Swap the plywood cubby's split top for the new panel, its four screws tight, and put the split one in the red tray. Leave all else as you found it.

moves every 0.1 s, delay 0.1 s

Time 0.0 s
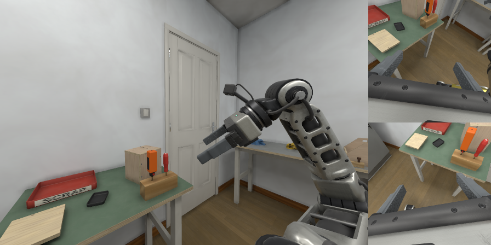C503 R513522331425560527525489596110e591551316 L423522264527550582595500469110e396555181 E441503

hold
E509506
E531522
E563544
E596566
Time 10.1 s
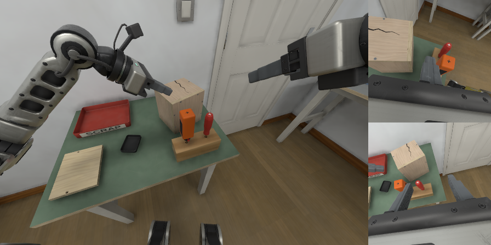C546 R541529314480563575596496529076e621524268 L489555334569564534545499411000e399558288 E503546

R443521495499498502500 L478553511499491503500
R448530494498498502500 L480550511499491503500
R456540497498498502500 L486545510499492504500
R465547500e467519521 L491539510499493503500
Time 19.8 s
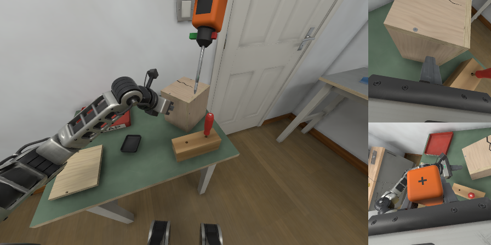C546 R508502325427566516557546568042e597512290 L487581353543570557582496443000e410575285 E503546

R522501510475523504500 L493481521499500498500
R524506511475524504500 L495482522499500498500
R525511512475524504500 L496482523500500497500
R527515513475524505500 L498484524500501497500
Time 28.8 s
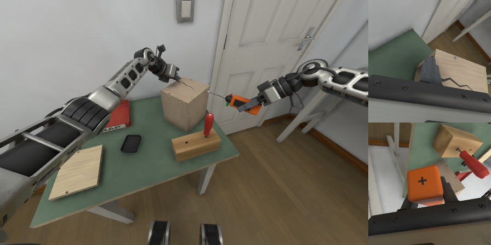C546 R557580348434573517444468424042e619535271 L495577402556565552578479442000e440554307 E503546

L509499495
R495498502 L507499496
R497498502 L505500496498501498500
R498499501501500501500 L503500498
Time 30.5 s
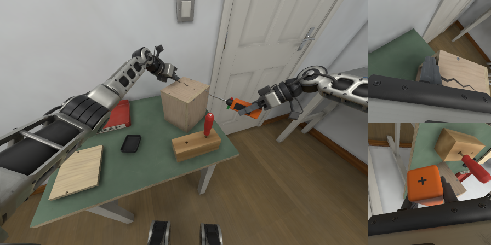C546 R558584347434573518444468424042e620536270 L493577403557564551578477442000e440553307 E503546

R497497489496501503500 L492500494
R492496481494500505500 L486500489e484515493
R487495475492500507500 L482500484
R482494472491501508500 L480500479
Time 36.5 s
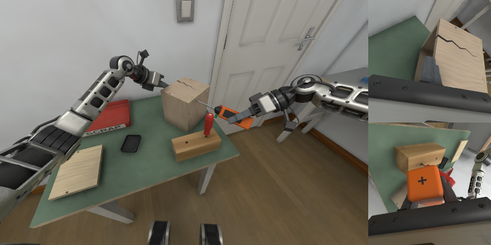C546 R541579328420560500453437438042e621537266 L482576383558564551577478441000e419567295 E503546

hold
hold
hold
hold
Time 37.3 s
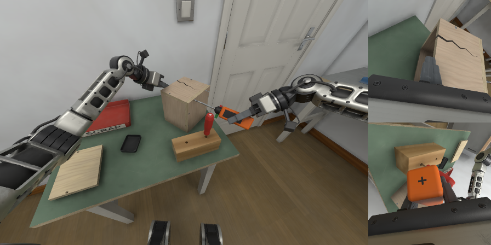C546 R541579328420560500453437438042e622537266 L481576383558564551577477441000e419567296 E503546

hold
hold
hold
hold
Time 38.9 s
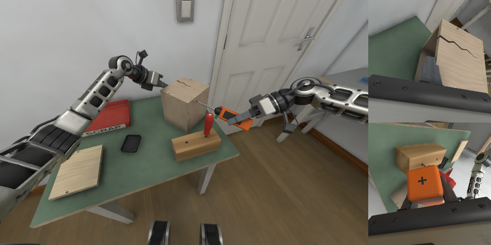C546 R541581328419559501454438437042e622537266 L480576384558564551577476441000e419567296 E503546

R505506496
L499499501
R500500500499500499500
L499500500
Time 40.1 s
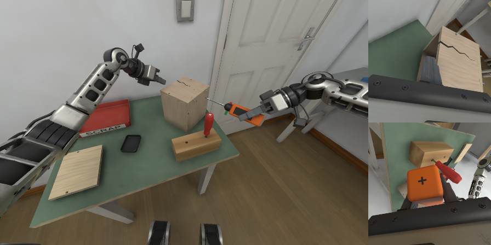C546 R553579334421561504456448427042e622537265 L477571386558564551577476441000e418564297 E503546

R497482516530486493500 L495490501501501500500
R490480515531485492500 L496491501501502499500
R484478515531485491500 L496492500502502499500
R479477515531485490500 L496492500502502499500
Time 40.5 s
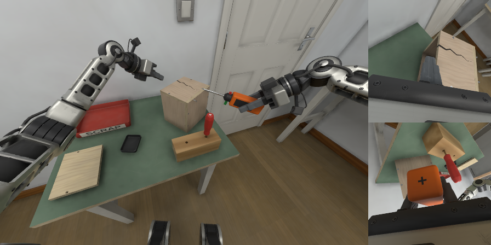C546 R551571341426565516472492404042e621536266 L475566387559563550576476440000e417561298 E503546

R474476513530484489500 L496493500502502499500
R470475513529484488500 L496493500502502499500
R466474513528484487500 L496494499502502499500
R463474512527484486500 L496495499502502500500
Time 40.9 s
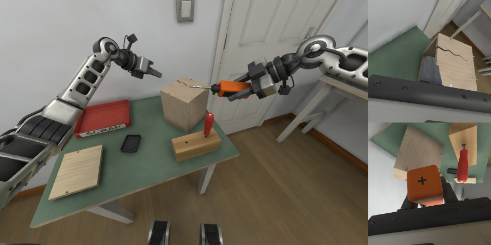C546 R538560348433568529499539408042e618532272 L474563387562560551574477437000e416561298 E503546

R462474511527484484500e480480523 L496495499502502500500
R460474511527484484500 L495495499502502499500
R459474511525483483500 L495495499502502499500
R459475511524483482500 L496495498502502499500
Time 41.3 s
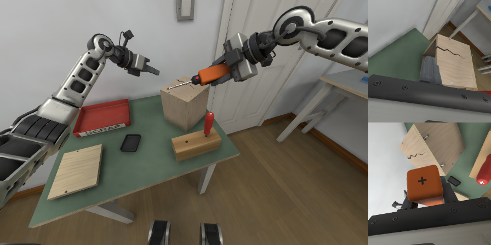C546 R521548353441569542534568435042e609524283 L472560386564558551572479434000e415560298 E503546

R459477511524484481500 L496496498502503499500
R460477510524484480500 L496497498502503499500
R462478510523484479500 L496497499502502499500
R464481511521484478500 L496496499502502499500
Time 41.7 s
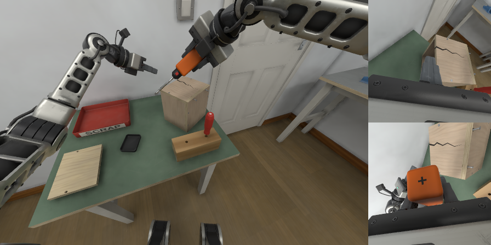C546 R503538358450569553568569475042e594515293 L470559386567556550569480430000e413560297 E503546

R467483511520483477500 L496496498502502499500
R470485510520483476500 L496497498502502499500
R474487510519484475500e466480504 L496496498502502499500
R479490510518485475500e468482502 L496495499502502499500
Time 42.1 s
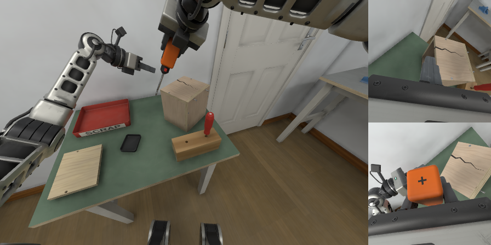C546 R488532363461567563591540514042e576506298 L468557385569553549566481427000e412560296 E503546

R485495512516486477500e475490501 L495494499503502499500
R492500514512489481500e481496501 L495494499503502499500
R498502513508493488500e489498501 L495493499503502499500
R502504509504496494500 L496494499502502500500
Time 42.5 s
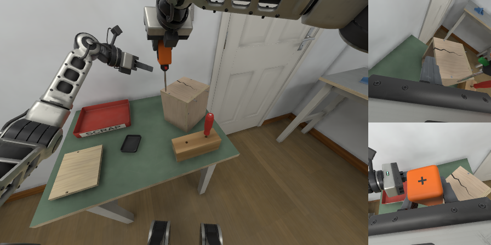C546 R482531369470564570593504537042e565502299 L466555384571550549564483425000e411561295 E503546

R502503504 L498496499
R501501501500500499500
hold
hold
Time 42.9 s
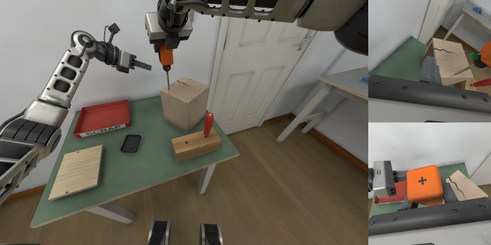C546 R483532370471564571592499539042e563502299 L465554384572549549563484424000e410560295 E503546

R500502500
R499504500
R499505500
R500504500
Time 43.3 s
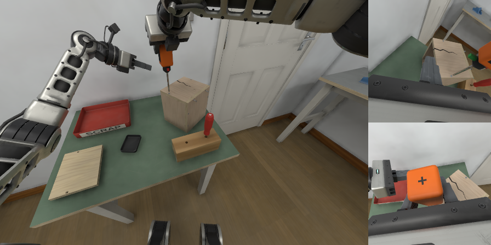C546 R482534371471564571592499539042e563502299 L465554384572549549563484424000e410560295 E503546

R500504499
R500505499
R501508499499500500500
R501510498498500499500
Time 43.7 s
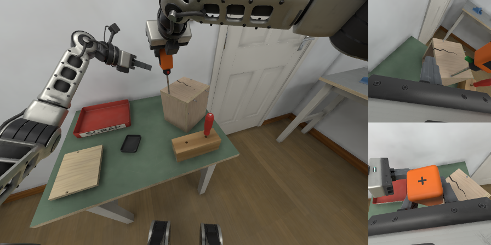C546 R482536371471564571592499539042e563503300 L465554384572549549563484424000e410560295 E503546

R501516498497500498500
R501520498496500498500
R500523498495499497500
R500524498
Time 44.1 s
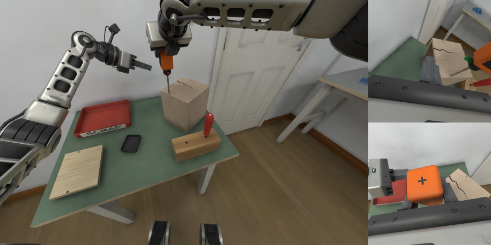C546 R483536371471562573593500537042e564504300 L465554384572549549563484424000e410560296 E503546

hold
R500522499
hold
R500521499
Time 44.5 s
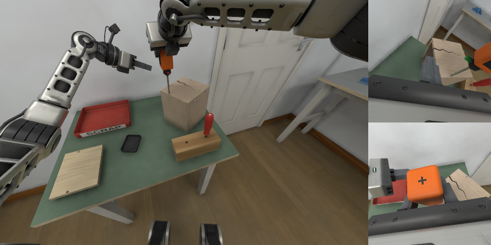C546 R483536371471563572593499538042e564504300 L465554384572549549563484424000e410560296 E503546

hold
R500521499
hold
R500521499
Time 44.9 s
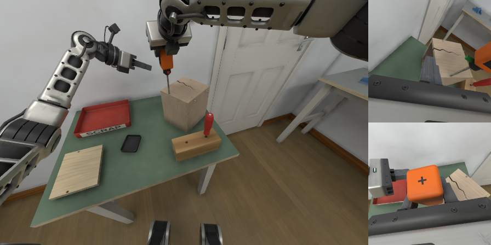C546 R483535371471563572593499538042e564504300 L465554384572549549563484424000e410560296 E503546

R500521499
R500521499
R500520499
hold
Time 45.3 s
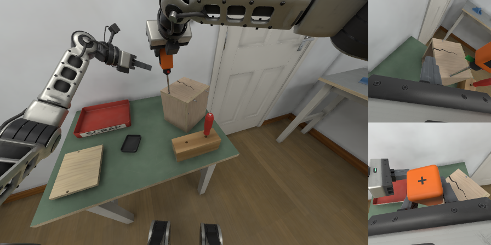C546 R483535370471563572593499538042e564503300 L465554384572549549563484424000e410560296 E503546

R500519499
R500519499
R500519499
R500518499495499498500
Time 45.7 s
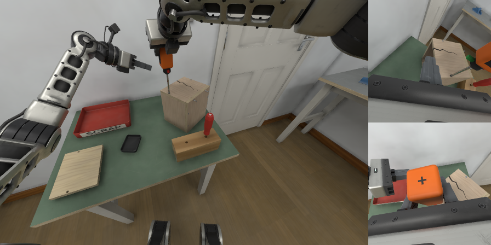C546 R483535370471563572592499538042e564503300 L465554384572549549563484424000e410560296 E503546

R500518500
R500517500
R500517499
R500516499496499498500
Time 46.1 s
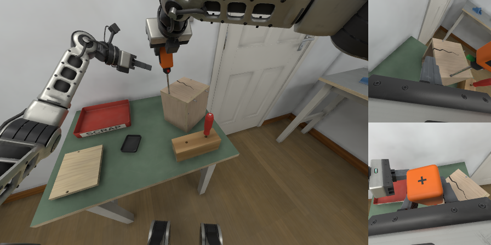C546 R483534371471563572592499538042e564503300 L465554384572549549563484424000e410560296 E503546

hold
R500516500
R500515500
hold
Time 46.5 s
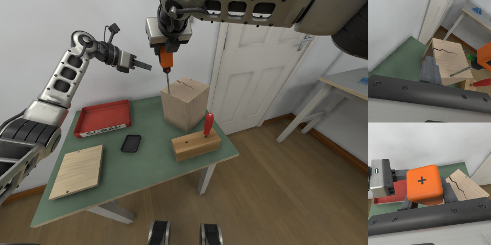C546 R483534370471563572592500538042e564503300 L465554384572549549563484424000e410560296 E503546

R500514499
R500514499
R500514500
R500513500
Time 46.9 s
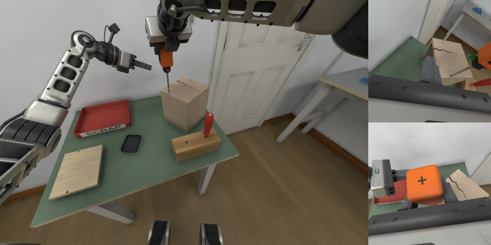C546 R483534370471563572592500538042e564503300 L465554384572549549563484424000e410560296 E503546

R500513499497499498500
R500512499
R500512500
R500512500
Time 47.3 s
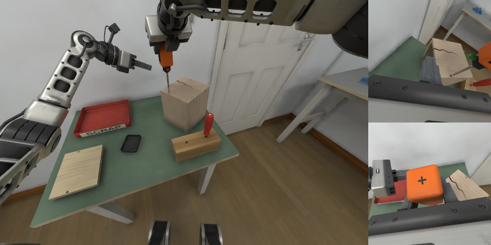C546 R483533370470563572592499539042e564503300 L465554384572549549563484424000e410560296 E503546

R500511500
hold
R500511500
hold
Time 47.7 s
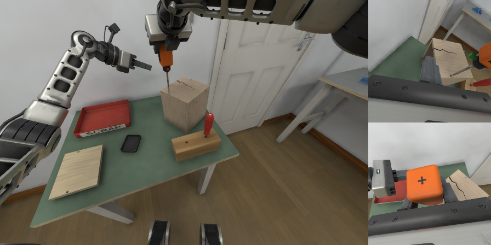C546 R483533370470564571592499539042e563503300 L465554384572549549563484424000e410560295 E503546

hold
hold
hold
R500512500
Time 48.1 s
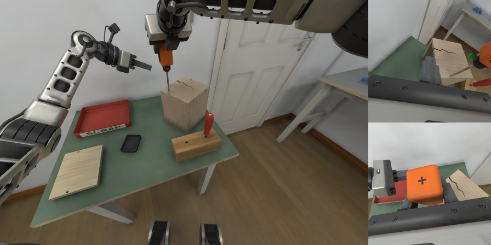C546 R482533370471564571592499539042e563503300 L465554384572549549563484424000e410560295 E503546

R500511500
R500511500
R500510500
R500510500
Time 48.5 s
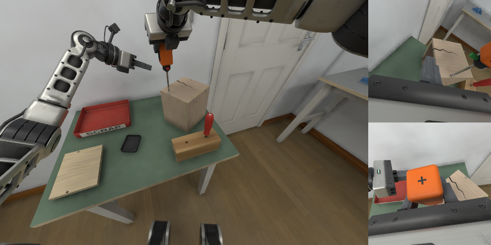C546 R482532370471564571592499539042e563503299 L465554384572549549563484424000e410560295 E503546

R500510500498500499500
L500501501
R500510500
hold
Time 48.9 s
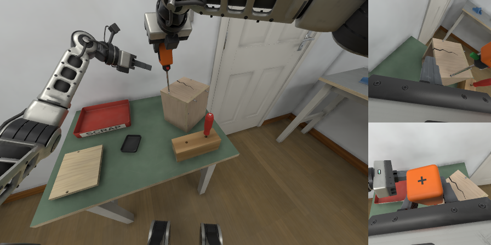C546 R482532370471564571592499539042e563502299 L465554384572549549563484424000e410560295 E503546

hold
hold
hold
hold
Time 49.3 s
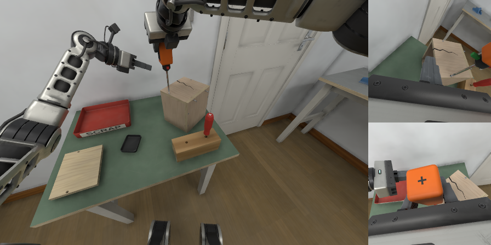C546 R482532370471564571592499539042e563502299 L465554384572549549563484424000e410560296 E503546

hold
hold
hold
hold
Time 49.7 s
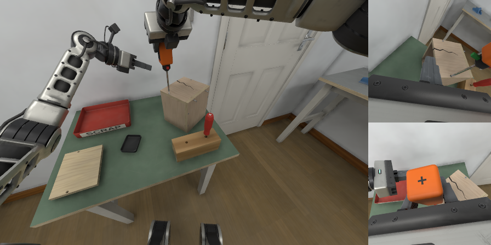C546 R482532370471564571592499539042e563502299 L465554384572549549563484424000e410560295 E503546

hold
hold
hold
hold
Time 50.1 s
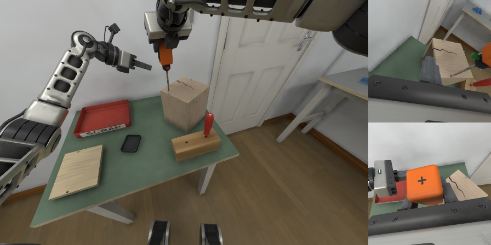C546 R482532370471564571592499539042e563502299 L465554384572549549563484424000e410560295 E503546

R500511501
R500507502
R500503502499500500500
R499500503500500501500
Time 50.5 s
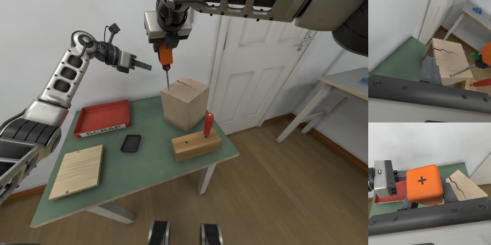C546 R482532370471564571592499539042e563502299 L465554384572549549563484424000e410560295 E503546

R499498503
R498497500
R499497498
R500497497
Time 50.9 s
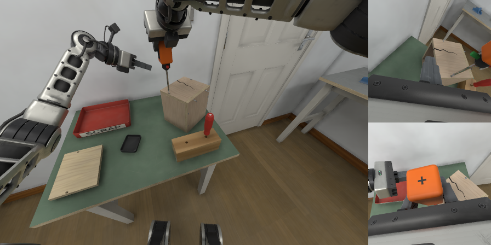C546 R482531371471565571592499539042e562502299 L465554384572549549563484424000e410560295 E503546

R503498499
R502499501
R501499502
R499499501
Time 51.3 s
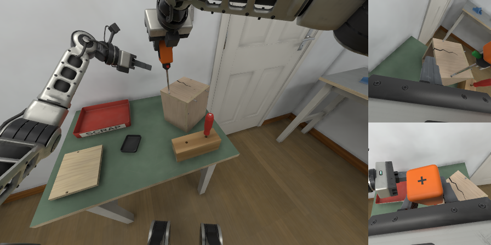C546 R483531371470564571592500539042e563502299 L465554384572549549563484424000e410560295 E503546

R498499500
R498499499501500500500
R499498498
R501498498
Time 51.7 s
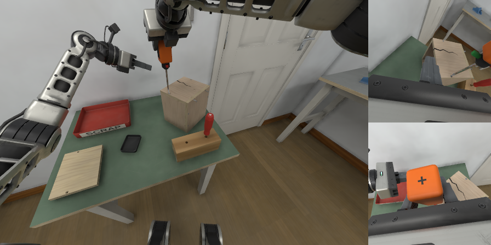C546 R482531371470564571592500539042e562502299 L465554384572549549563484424000e410560295 E503546

R502497500
R501495501
R500491500
R497486497
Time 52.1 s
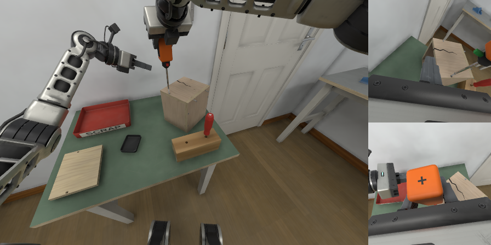C546 R482529371470564571592500539042e563502299 L465554384572549549563484424000e410560295 E503546

R494481496500499500500
R488480493500497500500
R483483490500496500500
R484489490500497500500
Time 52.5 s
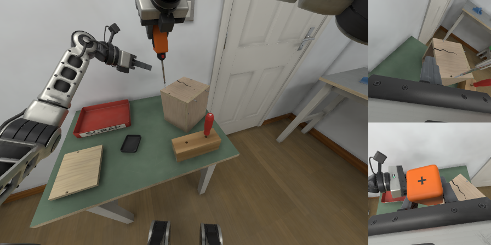C546 R478522368468564570591500542042e560499298 L465554384572549549563484424000e410560295 E503546

R487493492500498500500
R494497496
R498499499
hold
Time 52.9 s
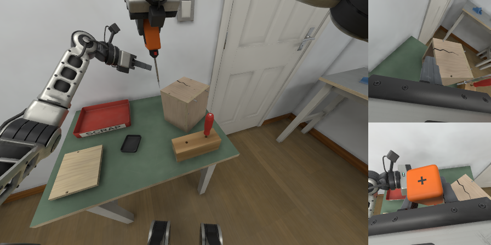C546 R474519366466564569590500544042e557497297 L465554384572549549563484424000e410560295 E503546

hold
B500500501
B500500507
B500500519
L499500499 B500500533
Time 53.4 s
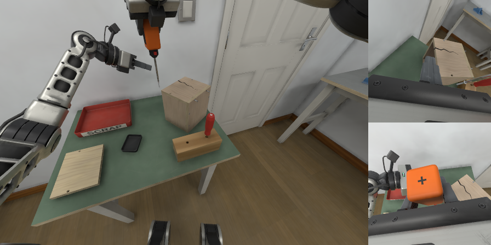C546 R474519366466564569590500544042e557497297 L465554384572549549563484424000e411560296 E503546

R498499499 L498500499 B500500546
B500500556
R499499499 L499500500 B500500564
L499500500 B500500569
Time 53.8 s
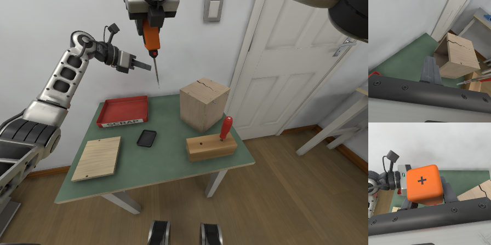C546 R473519366466564569590500544042e558497296 L465554384572549549563484424000e412560297 E503546

B500500572
R500499499 B500500572
R500499499500499500500 B500500569
B500500563
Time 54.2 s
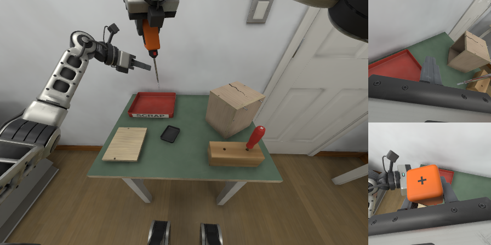C546 R473519366466564569590500544042e558497296 L464554384572549549563484424000e412560297 E503546

B500500555
R501499500 B500500545
L501500500 B500500532
R502499500 L502500500 B500500519
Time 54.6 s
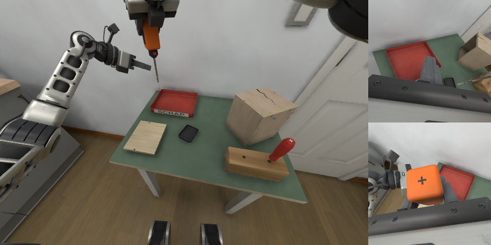C546 R473519366466564569590500544042e557498296 L465554384572549549563484424000e411560296 E503546

hold
R502499500 L502499500
hold
hold
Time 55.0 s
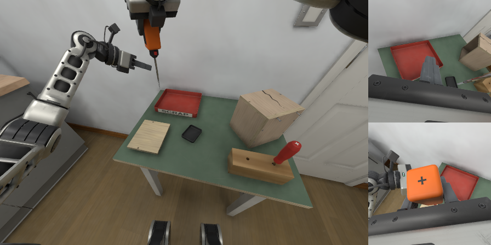C546 R474519366466564569590500544042e556498297 L465554384572549549563484424000e410560295 E503546

hold
R497504494500498500500
R492510488499495499500
R485518479498490499500
